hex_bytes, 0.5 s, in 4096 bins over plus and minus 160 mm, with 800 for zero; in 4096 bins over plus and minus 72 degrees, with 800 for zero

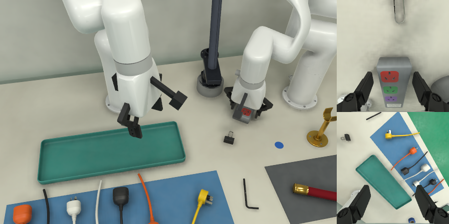R -53 559 487, 11 99 -10, -46 -3 -89, 89. L 267 812 752, 8 99 13, -87 0 49, 80. Camera 848, 0 74 67, 100 0 0

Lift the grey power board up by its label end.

8008008008008008000008018078668018027F9944
